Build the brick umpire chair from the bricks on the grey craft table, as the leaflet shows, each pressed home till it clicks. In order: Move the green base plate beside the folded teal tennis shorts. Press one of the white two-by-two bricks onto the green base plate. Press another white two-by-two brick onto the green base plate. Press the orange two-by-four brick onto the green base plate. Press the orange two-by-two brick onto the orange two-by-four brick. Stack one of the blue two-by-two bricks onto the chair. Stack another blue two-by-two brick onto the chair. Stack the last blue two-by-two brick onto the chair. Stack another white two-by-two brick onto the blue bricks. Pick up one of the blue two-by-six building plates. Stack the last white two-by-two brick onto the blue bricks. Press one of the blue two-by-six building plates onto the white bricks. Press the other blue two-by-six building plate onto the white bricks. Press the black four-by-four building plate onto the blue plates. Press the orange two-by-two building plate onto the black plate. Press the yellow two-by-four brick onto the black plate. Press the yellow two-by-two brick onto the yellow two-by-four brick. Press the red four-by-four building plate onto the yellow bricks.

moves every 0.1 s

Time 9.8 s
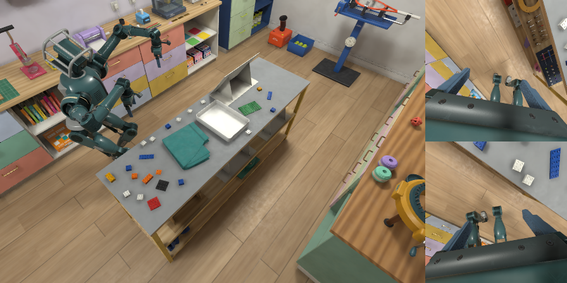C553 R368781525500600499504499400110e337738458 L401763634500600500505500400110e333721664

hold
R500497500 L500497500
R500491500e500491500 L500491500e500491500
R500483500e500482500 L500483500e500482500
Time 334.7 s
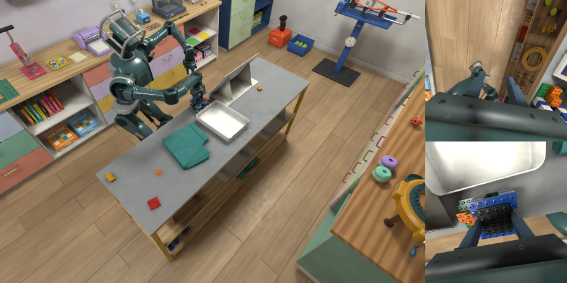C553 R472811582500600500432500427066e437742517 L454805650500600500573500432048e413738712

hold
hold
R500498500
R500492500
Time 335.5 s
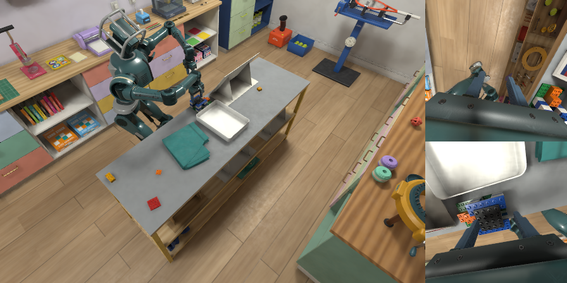C553 R469803575500600500428500430074e434738509 L454805650500600499574500432048e413738712

R478496448500509500500e476493451
R477502445499509500500e471495451
R476504444499510501474e467498453
R477506445500510501500
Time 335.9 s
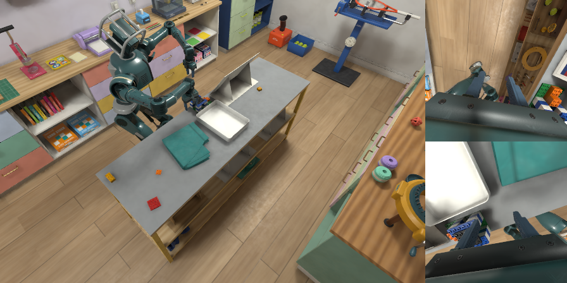C553 R461802554501600500420500440073e422736487 L454805650500600499573500432048e413738712

R478506445500509500500
R477506445500509500500
R477506445499510501500
R477506445499510501500
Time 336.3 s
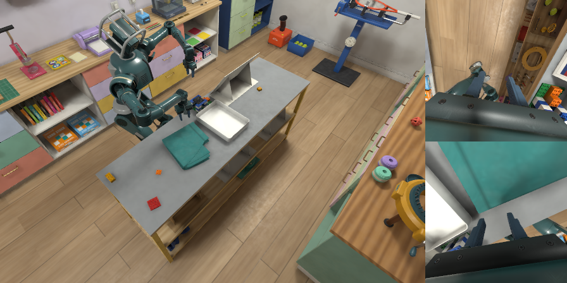C553 R450805526500600500411500454048e403739469 L454805650500600499573500432048e413738712

R477506444500510500500
R477506444500510500500
R477505444499509501500
R477505445499509501500
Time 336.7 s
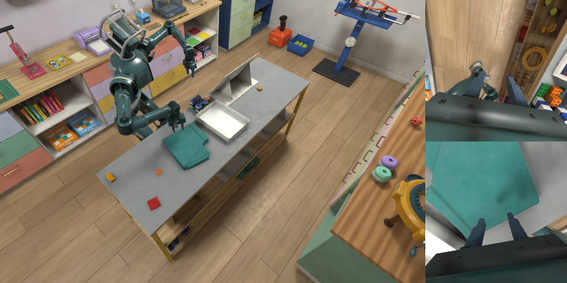C553 R440807501500600500405500467048e379743458 L454805650500600499573500432048e413738712

R478505445499510500500
R478505444499510500500
R477505444500510500500
R477506445500509500500
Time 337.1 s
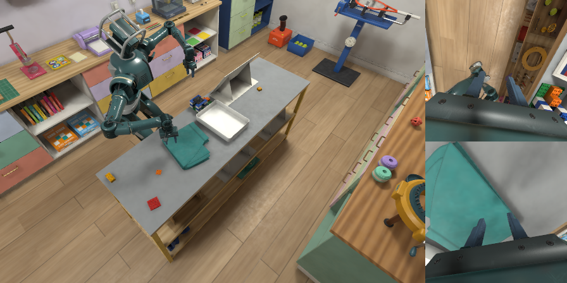C553 R431809479500600500402500480048e358747456 L454805650500600499573500432048e413738712

R477506444499509500500e469508504
R478505445499510500500e475508505
R478506446499510500500e480507505
R479508449499509500500
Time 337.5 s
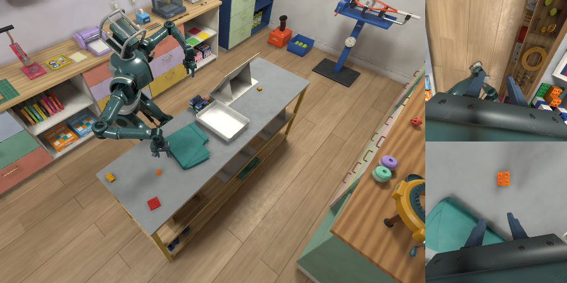C553 R422811455500600500400500495048e346750458 L454805650500600500573500432048e413738712

R482510457500507500500
R486513467500506501500
R492513478499505500500
R496508489
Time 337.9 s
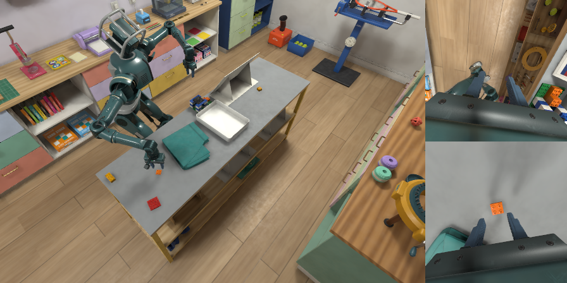C553 R414817437500600501400500506048e343750458 L454805650500600500573500432048e413738712

hold
R500500500
hold
hold
R500510500
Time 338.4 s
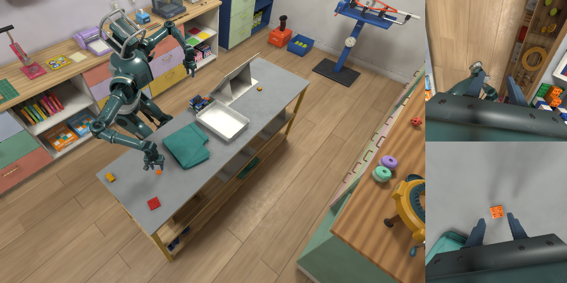C553 R414818436500600500400500507048e343750459 L454805650500600500573500432048e413738712

R499520500
R498520500
R499515500
R500509501
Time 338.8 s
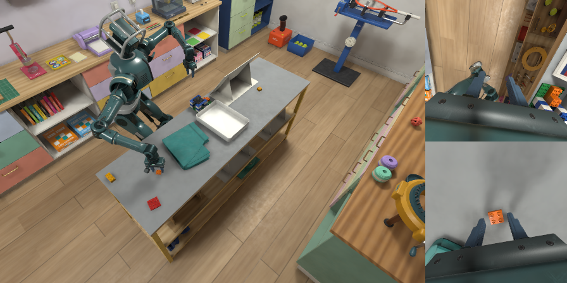C553 R413826436500600500400500507048e345750458 L454805650500600500573500432048e413738712

R501505501
hold
hold
R499500499500500500468
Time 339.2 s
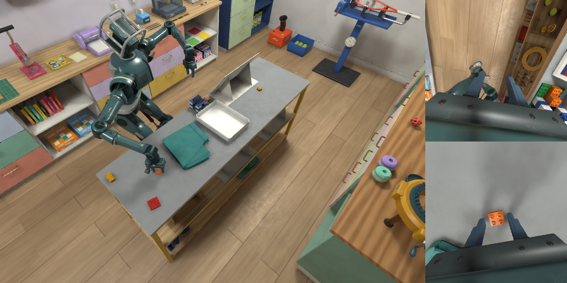C553 R414827436500600500400500507048e345750458 L454805650500600500573500432048e413738712

hold
R500500500
hold
hold
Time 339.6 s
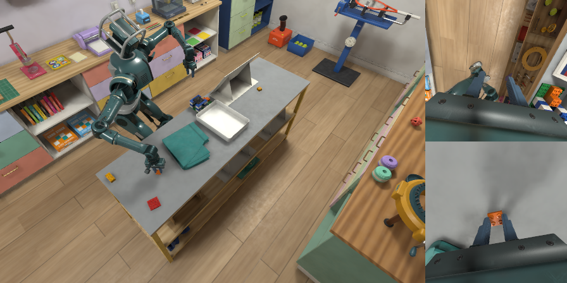C553 R413827436500600500400500507025e345750458 L454805650500600500573500432048e413738712

hold
hold
hold
R500492500
R501483503500501500500e496503501
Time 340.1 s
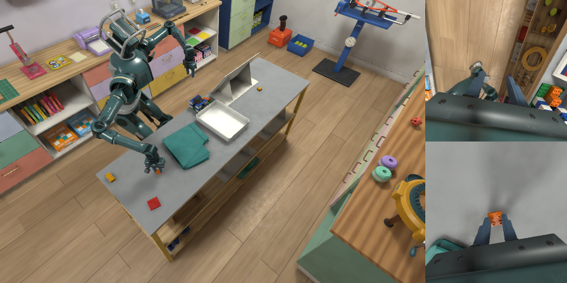C553 R413826436500600500400500507024e345750458 L454805650500600500573500432048e413738712

R508476518500503500500e497504501
R515474534500505500500e501503500
R520478546501507501500
R522486553501507501500
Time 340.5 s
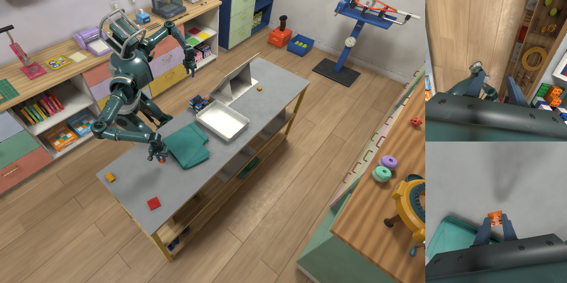C553 R419815449500600500401500514024e345750458 L454805650500600500573500432048e413738712

R524491556501507500500
R524493557501507500500
R524494557501507500500
R524494556501507500500
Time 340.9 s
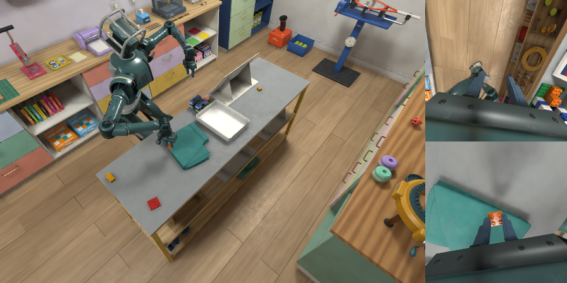C553 R431811477500600499403500526024e357747456 L454805650500600500573500432048e413738712

R523494556501507500500
R523494556501507500500
R524494557501508500500e550488507
R524494556501508500500e552485511
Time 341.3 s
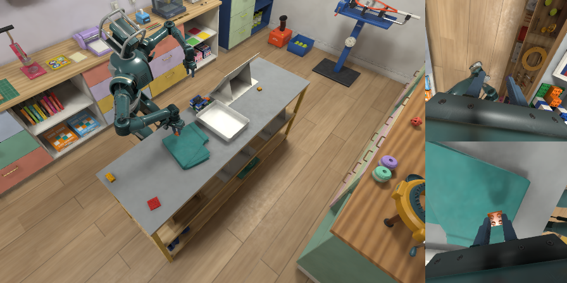C553 R441809502500600500407500537024e378743458 L454805650500600500573500432048e413738712

R524493555501507500500
R523494555500507500500
R524494556500507500500
R524494556501507500500
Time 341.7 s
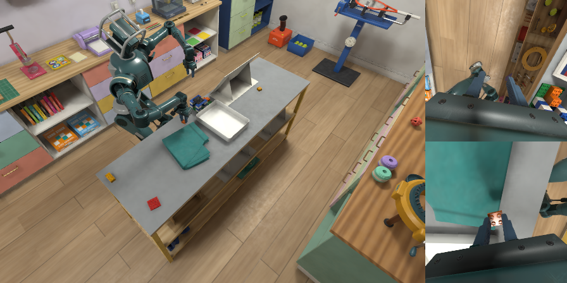C553 R451806527499600499411500546024e402739468 L454805650500600500573500432048e413738712

R524494556501507500500e547491535
R524494556501507500500e545491541
R524493555500507499500
R524494555500507499500
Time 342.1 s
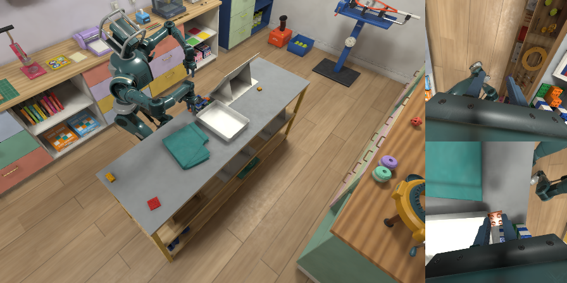C553 R460803549499600499416500555024e422735487 L454805650500600500573500432048e413738712

R524494556501507500500
R524495555501507500500
R522497550500507499500
R520500544500506499500
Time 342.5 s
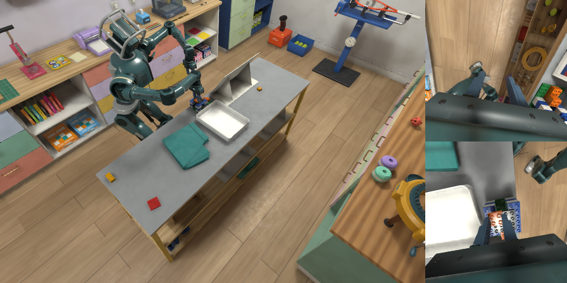C553 R471801576499600499424500565024e434736509 L454805650500600500573500432048e413738712

R515505533501504499500
R511509522501503499500
R506507511
hold
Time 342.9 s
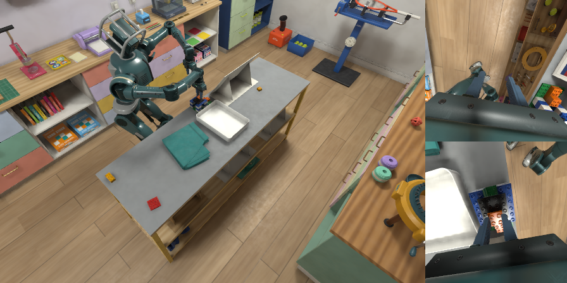C553 R474804585500600500426500567024e437738520 L454805650500600500573500432048e413738712

R500500499500500500500
hold
hold
R501503500499501500500
R502506499498501500500
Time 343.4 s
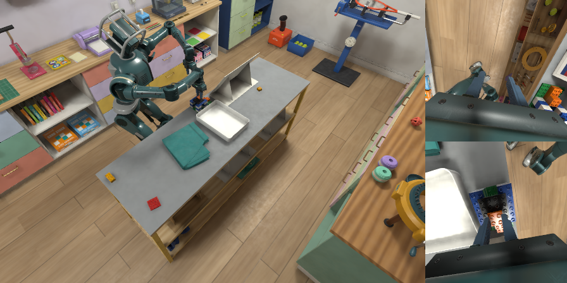C553 R475805585500600500427500568024e437738521 L454805650500600500573500432048e413738712

R501505499
R500503500
hold
hold
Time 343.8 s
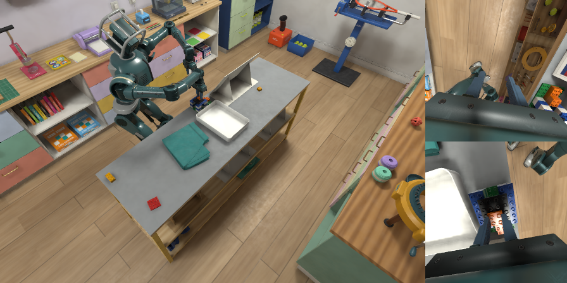C553 R475806584500600498427501568024e437739521 L454805650500600500573500432048e413738712

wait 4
R500501501500501500500
R500502501
R500504500
R500506500
